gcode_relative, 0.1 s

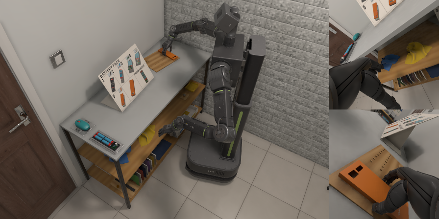R 524 -473 781, 1 0 -100, 54 84 0, 52, tips 12 7 105, 20 71 105, 5 72 105, -8 34 56, -18 32 50. L 331 330 732, 0 0 -100, -100 0 0, 81, tips 13 10 103, 18 -89 104, 3 -89 105, -11 -90 102, -24 -88 86. Base. Camera 88 1345 2116, 17 -65 -74, -97 -24 -1

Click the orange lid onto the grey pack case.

T1 G91 G1 X0.0 Y0.0 Z0.0 A0.3 B0.0 C0.0 S35.3
T1 M100 (thumb) 0.0 -1.2 0.0
T1 M100 (index) 0.5 1.4 0.0
